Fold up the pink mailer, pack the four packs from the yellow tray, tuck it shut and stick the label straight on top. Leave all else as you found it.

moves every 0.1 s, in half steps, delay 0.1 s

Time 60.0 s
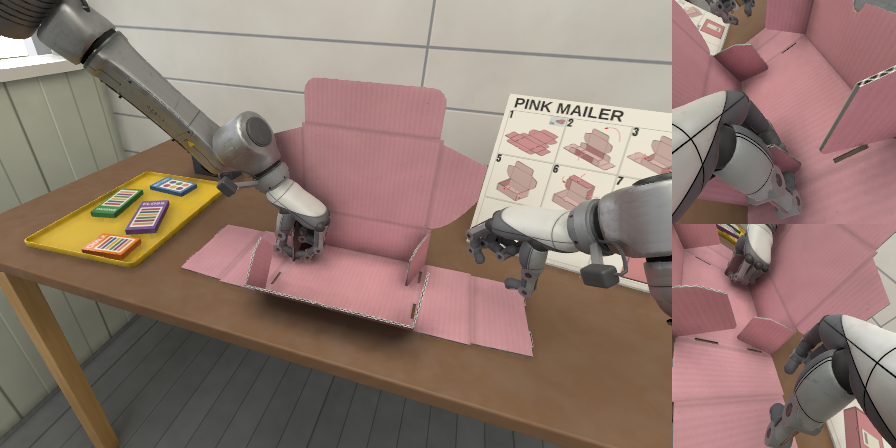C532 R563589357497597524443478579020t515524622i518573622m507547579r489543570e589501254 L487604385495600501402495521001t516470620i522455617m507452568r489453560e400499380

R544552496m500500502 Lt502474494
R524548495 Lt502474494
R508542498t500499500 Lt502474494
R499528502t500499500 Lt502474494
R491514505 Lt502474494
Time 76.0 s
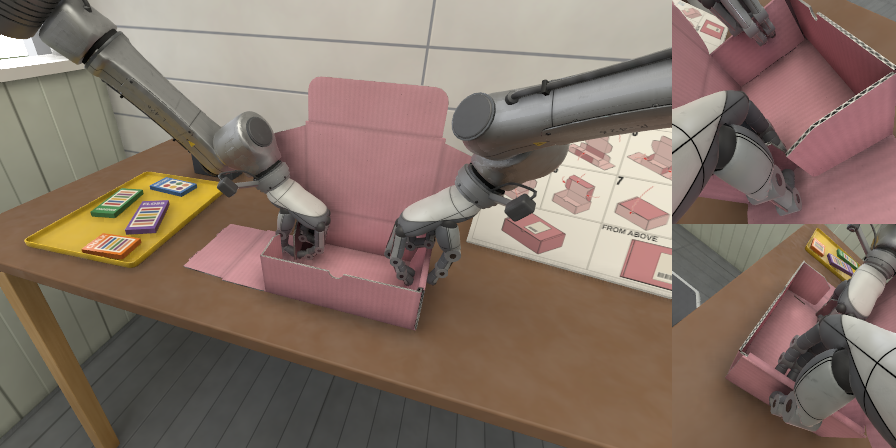C532 R535590357512599496406512531015t517538631i525570634m507570633r489544565e581493284 L487605386495600502402495522000t517468619i521453619m507452568r489452560e400499380

R503510497t499509498m500495500r500501497
Rt498504499i499497499m500498500r500501497
R505510496t497500500i500499500m500500501
Rt498506499i500497500m500497500
R506510498t499517494i499491498m500492498
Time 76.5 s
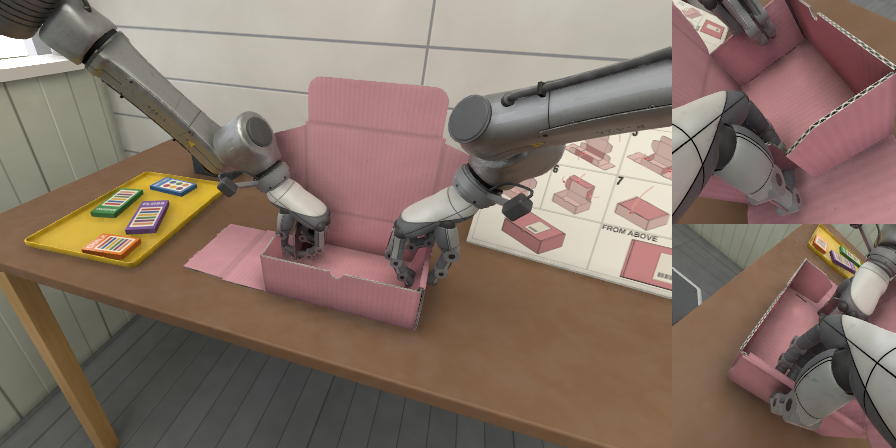C532 R535591357513599496406513531016t517538632i525570634m507570634r489546561e581493285 L487605386495600502402495522000t517468619i521453619m507452568r489452560e400499380

R507508496t499518493i499490497m499490497r500500501
Rt499520492i498488497m499488496
R505506496498500501500t499520492i498487497m499487496
Rt499521492
R506506498500502500500t499521491i499486496m500486495r500500499
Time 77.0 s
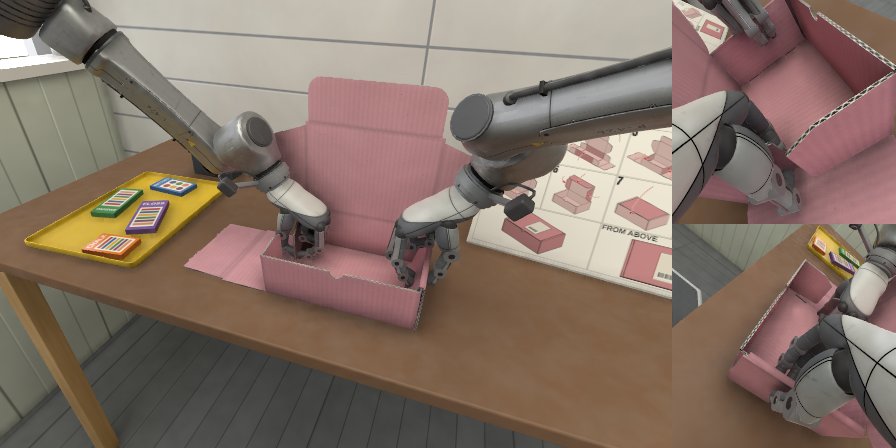C532 R535590357512599496406513531014t517540632i525570635m507570634r489546562e581493285 L487605386495600502402495522000t517468619i521453619m507452568r489452560e400499380

R508506498500502500500t499523490
R507506496500500500500t499523489i498485495m499485494
R507506496500500500500t499524489r500501499
R505504496500500500500t499525489i498484495m499484494
Rt499525488m499484493
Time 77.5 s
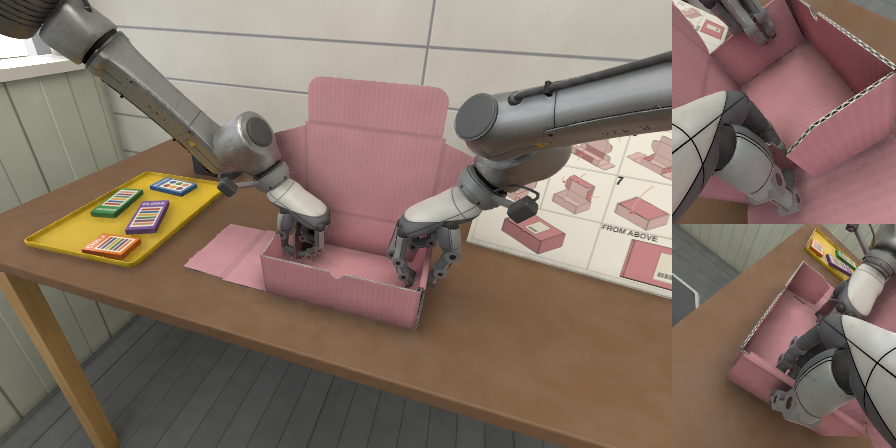C532 R535590357510599497406510531013t517541632i525569635m506570635r489546561e582493284 L487605386495600502402495522000t517468619i521453619m507452568r489452560e400499380

Rt499525488
Rt499525488
Rt499525488
R505504496500500500500t499525488 Lt500489500i501505497
R507504496501500504500t499525488 Lt501482497i502511492m500500501r500502501
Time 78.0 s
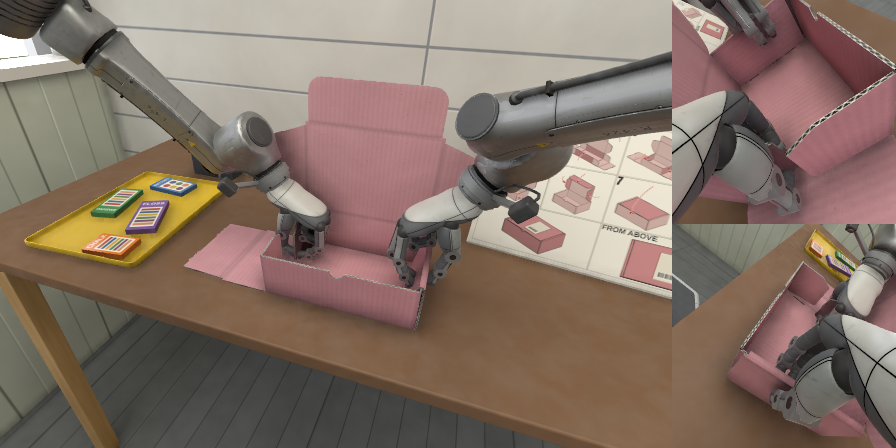C532 R535590357509600497405510531013t517541632i526569635m506570635r489547561e582493284 L487605386495600502402495522000t517468619i521453619m507452568r489452560e400499380

R509504495502500508500t498524488 Lt502477495i504516489r500501501
R509502495503500510500t498524488 Lt502477495i504516488r500501500
R509502495503500510500t498523489i497483494 Lt502477495m500500499
R509500495503500510500t497523489 Lt502477495
R512498497503502510500t497522490 Lt502477495
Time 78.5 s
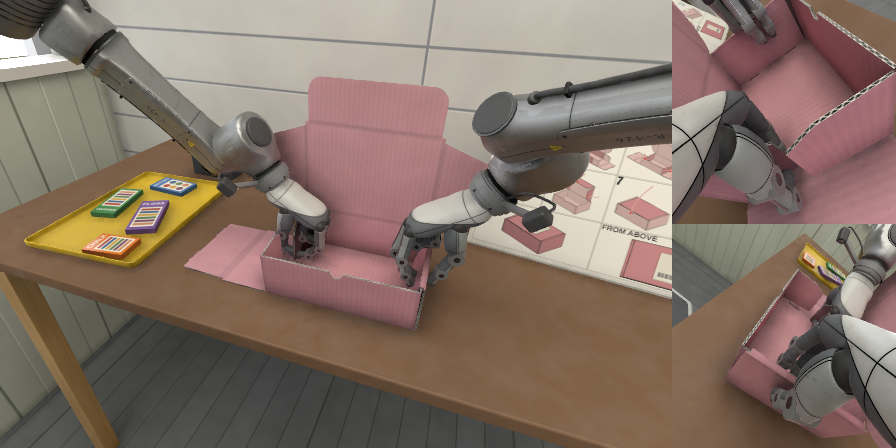C532 R536590357500600500405500531011t517542631i526570635m506570634r489547561e583496281 L487605386496600502402495522000t517468619i521454619m507452568r489452561e400499380

R512498497503502510500t497521490 Lt502477495
R512496497503500510500t496520491m500484493 Lt502477495
R512496497503500512500t496519491 Lt502477495
R509496495505500509500t496519491i498482494 L490532488t502477495
R509498495502502506500t495518492 Lt502477495
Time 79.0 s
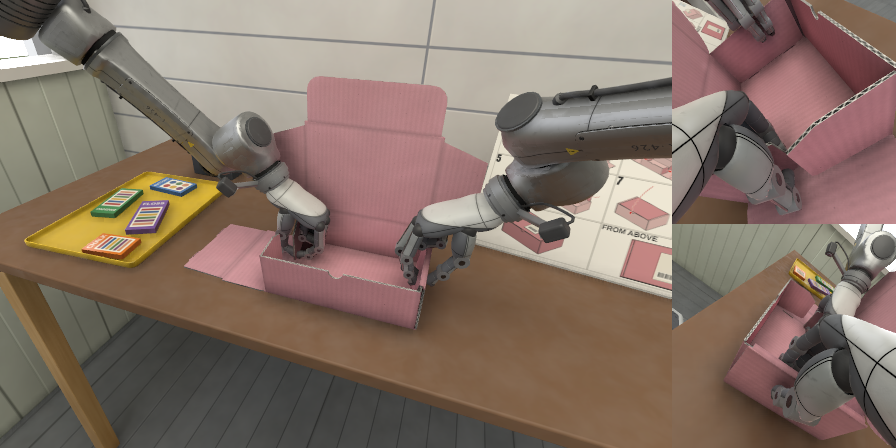C532 R537590357490599503405490531008t518545630i525569635m507569635r489547561e583500277 L487605386496600502402496522000t517468619i521454619m507452568r489452561e400499380

R508500498t495517492 Lt502477495
R506504498t495517492m499484493 Lt502477495
R506510498499500498500t494517492 L491528490t502477495
R506512498499500496500t494517492e496500509 L491520492t502477495
R506518498t494517492 L493510496t502477495
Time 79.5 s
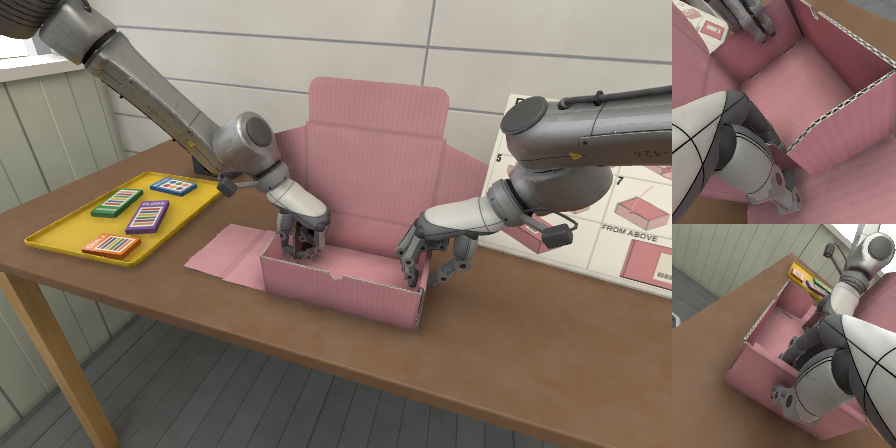C532 R537591357489599503406488531007t518545630i526569635m507569634r489547561e583502276 L487605386496600502403495522000t517467619i521454619m507452568r489452561e400499380

R506524498499500496500t494516492 L494498500t502477495
R505526496498500494500t501520490i497485495m499485494 L496492501t502477494
R505526496t501520491 L499494502499498496500t502478493i504517486
Rt501520491 L499496502t502477492
R505526496499502498500t501520491 Lt502477492
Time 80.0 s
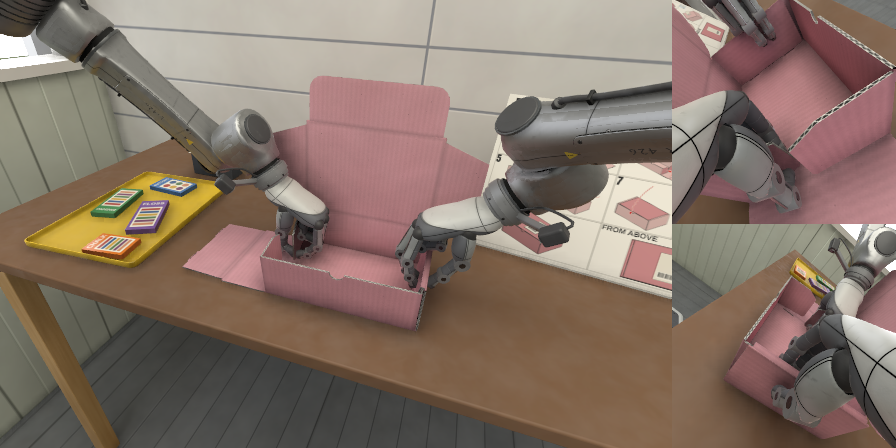C532 R537591357491600503405491530007t518545630i526568634m507568634r489547561e583501277 L487603386496600501403496522000t517467621i521453620m507452568r489452562e399499381

Rt501520491 Lt502477492
Rt501520491 Lt502477492i504516486
R505522496t501520491 Lt502477492
R503516497t501520491 Lt502477492
R501508498t501513495i498490497m499490497 Lt502477492
R501504498498502492500t500503499i500498500m500498500 Lt502477492
